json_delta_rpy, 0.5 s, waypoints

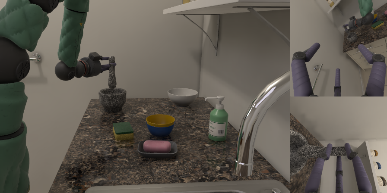R 564 -396 221, 79 -62 -3, 33 38 87, 39. L 498 79 329, 26 -96 -14, -95 -23 -20, 102. Camera -611 -480 410, 96 -6 -28, -7 -100 0

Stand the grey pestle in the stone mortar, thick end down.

{"right": {"position": {"x": -0.9, "y": 1.2, "z": -24.9}, "rotation": {"roll": 0.0, "pitch": -0.1, "yaw": 0.0}, "grip": 0.25}, "left": {"position": {"x": -0.3, "y": 0.2, "z": 0.1}, "rotation": {"roll": 0.0, "pitch": -0.1, "yaw": 0.0}}}
